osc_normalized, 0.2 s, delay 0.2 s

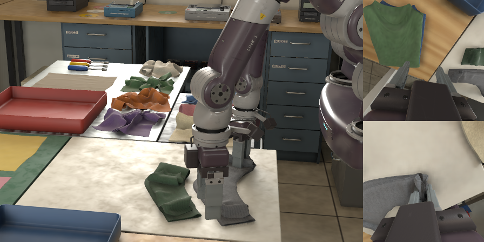R 338 -127 815, 3 6 -100, -49 -87 -6, 20. L 393 359 943, 0 0 -100, 26 -96 0, 70. Base. Camera 336 1318 1456, 11 -93 -34, -99 -12 2

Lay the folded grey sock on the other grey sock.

[0.010, 0.019, 0.006, 0.004, -0.008, 0.000, 0.81, 0.000, 0.000, 0.000, 0.000, 0.000, 0.000, -0.49, 0.000, 0.000, 0.000]
